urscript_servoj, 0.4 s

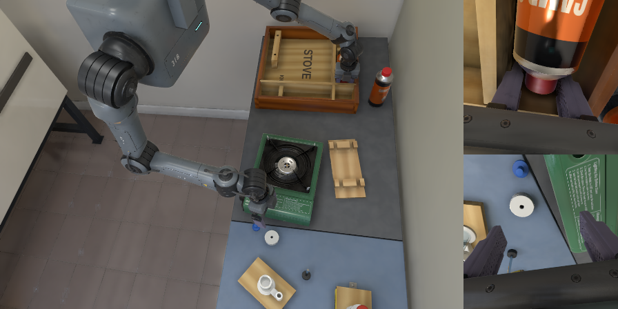R joints -13 4 -6 104 -13 -81 20, 383 -212 147, 16 0 -99, 0 100 0, 94. L joints 32 28 -7 20 -40 -45 -54, 462 500 37, 0 0 -100, 97 26 -1, 43. Torso joints 677. Base. Camera 576 -583 1262, -31 41 -86, 90 41 -13
servoj([-0.2232, 0.0771, -0.1006, 1.8067, -0.2269, -1.4167, 0.3442]) # right
rq_move(0) # right
servoj([0.5513, 0.4805, -0.1171, 0.3451, -0.6935, -0.7816, -0.9419]) # left
rq_move(139) # left
set_torso([0.677])
set_base([0.000, 0.000, 0.0000])

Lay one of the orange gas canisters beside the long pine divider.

servoj([-0.2226, 0.0769, -0.1014, 1.8071, -0.2266, -1.4174, 0.3446]) # right
servoj([0.4244, 0.5474, -0.0255, 0.6719, -0.9471, -0.9264, -0.6981]) # left
rq_move(247) # left
set_base([0.000, 0.000, 0.0001])
